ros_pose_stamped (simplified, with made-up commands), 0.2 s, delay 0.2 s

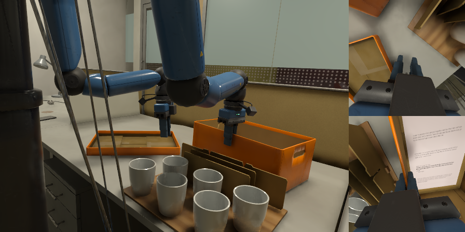R 510 -160 133, 0 0 -100, 98 -18 0, 8. L 407 66 129, 2 -10 -99, -91 -40 2, 21. Base. Camera -203 -524 387, 73 65 -21, 68 -74 5
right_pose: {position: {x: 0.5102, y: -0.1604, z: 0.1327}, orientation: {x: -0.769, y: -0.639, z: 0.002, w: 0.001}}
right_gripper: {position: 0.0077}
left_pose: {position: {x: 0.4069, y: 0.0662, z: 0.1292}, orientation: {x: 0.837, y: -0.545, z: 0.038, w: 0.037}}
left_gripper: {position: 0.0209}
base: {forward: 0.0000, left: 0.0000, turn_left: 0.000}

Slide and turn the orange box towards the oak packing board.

right_pose: {position: {x: 0.4837, y: -0.1510, z: 0.1290}, orientation: {x: -0.708, y: -0.706, z: -0.001, w: 0.002}}
right_gripper: {position: 0.0000}
left_pose: {position: {x: 0.4172, y: -0.0238, z: 0.1542}, orientation: {x: 0.752, y: -0.653, z: 0.059, w: 0.063}}
base: {forward: -0.0002, left: 0.0000, turn_left: 0.000}
